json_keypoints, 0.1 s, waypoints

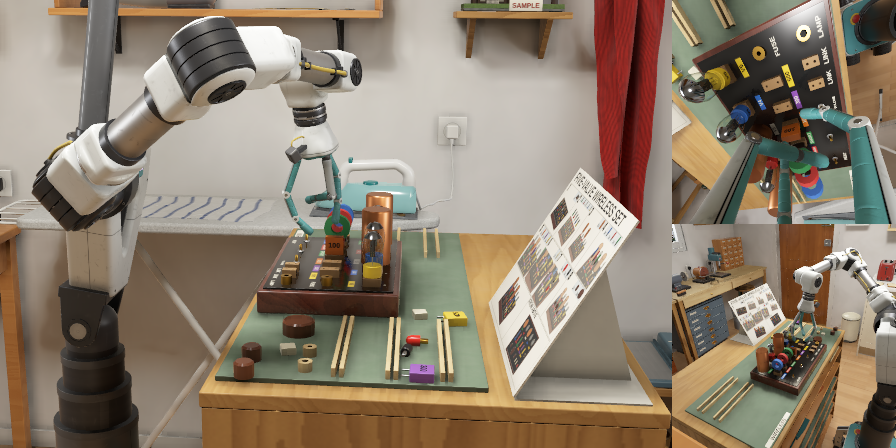R 458 25 144, 13 18 -98, -64 77 5, 68, tips 0 54 154, 29 17 200, -29 18 200. Base. Camera 610 -1575 527, -8 97 -23, 100 9 1
{"arm": {"points": [441.7, 4.0, 260.6, 485.6, -8.8, 141.3, 429.7, 58.9, 145.8], "thumb": [0.0, 53.5, 153.9], "index": [28.6, 16.6, 200.0], "middle": [-29.4, 18.0, 199.5]}, "base": [0.0, 0.0, 0.000]}

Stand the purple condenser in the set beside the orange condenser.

{"arm": {"points": [466.1, -47.2, 260.5, 520.9, -46.3, 145.0, 440.2, -11.2, 140.6], "thumb": [0.0, 53.2, 154.0], "index": [28.7, 16.7, 200.0], "middle": [-29.3, 16.4, 199.6]}, "base": [-0.1, -0.7, 0.000]}
